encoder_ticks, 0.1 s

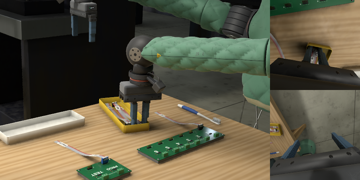R joints 116 63 -102 104 -76 98 -139, 729 -418 186, 0 0 -100, 0 -100 0, 110. L joints 99 29 -100 95 97 -84 139, 810 33 22, 0 0 -100, 96 -28 0, 21. Torso joints 461. Camera 1549 973 511, -58 -75 -31, -80 60 4
3369,2768,884,3235,1179,3159,463,110,3176,2376,916,3128,3153,1094,3626,21,461

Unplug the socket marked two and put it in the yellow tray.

3369,2769,884,3235,1179,3159,463,110,3181,2377,920,3128,3158,1087,3625,21,461
